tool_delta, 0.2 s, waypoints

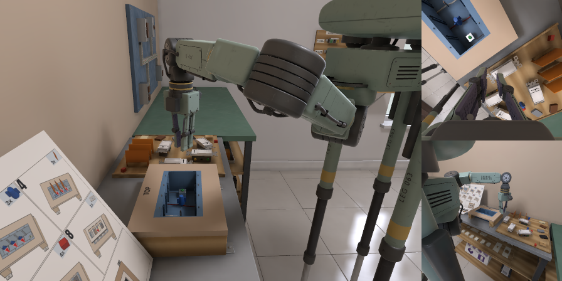R -76 286 709, 0 100 -1, -85 1 53, 20. Base. Camera 405, 1 37 93, 100 -2 0

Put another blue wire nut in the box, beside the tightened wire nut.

R445541501500498446500 B500500500
